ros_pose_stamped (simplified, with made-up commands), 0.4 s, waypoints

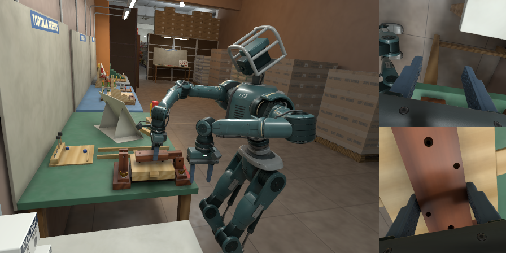R 526 26 918, 5 -14 -99, -3 -99 14, 62. L 397 315 936, 1 -1 -100, 100 -4 1, 56. Base. Camera 705 1087 1387, -29 -91 -29, -96 28 8
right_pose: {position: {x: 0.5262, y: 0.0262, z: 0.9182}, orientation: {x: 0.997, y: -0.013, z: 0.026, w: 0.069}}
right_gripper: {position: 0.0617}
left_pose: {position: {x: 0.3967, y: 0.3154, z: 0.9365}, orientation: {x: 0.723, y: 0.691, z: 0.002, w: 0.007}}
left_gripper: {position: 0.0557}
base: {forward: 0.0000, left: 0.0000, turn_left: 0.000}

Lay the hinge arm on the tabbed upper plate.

right_pose: {position: {x: 0.5267, y: 0.0259, z: 0.9139}, orientation: {x: 0.997, y: -0.017, z: 0.026, w: 0.074}}
right_gripper: {position: 0.0477}
left_pose: {position: {x: 0.3966, y: 0.3152, z: 0.9364}, orientation: {x: 0.723, y: 0.691, z: 0.002, w: 0.007}}
base: {forward: 0.0000, left: -0.0001, turn_left: 0.000}
